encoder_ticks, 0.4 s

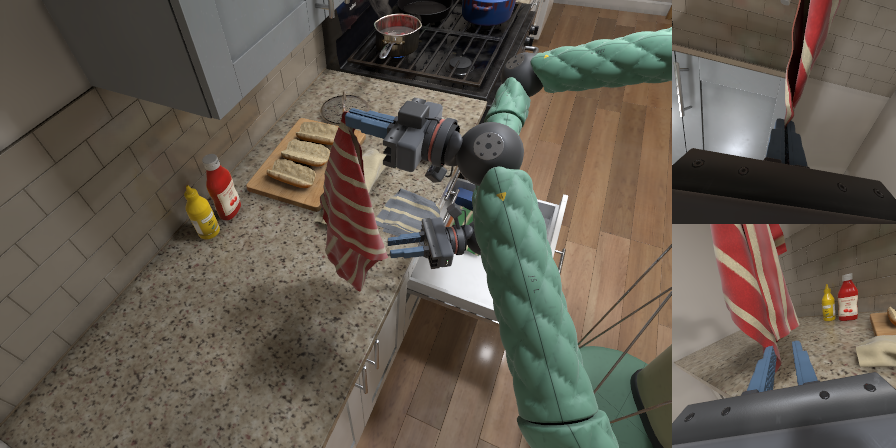R joints 54 42 -90 114 -40 -67 101, 780 -79 567, 99 16 0, 16 -99 0, 24. L joints 62 28 -55 117 6 -57 -125, 848 -40 953, 90 -43 0, 43 90 0, 2. Torso joints 867. Base. Camera 805 517 1366, 11 -64 -76, -99 -7 -8
2660,2523,1020,3346,1593,1284,3201,24,2755,2372,1425,3379,2113,1400,631,2,867,0,0,2048

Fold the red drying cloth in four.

2673,2539,1019,3357,1593,1330,3203,24,2755,2372,1425,3379,2112,1400,630,0,867,0,0,2048
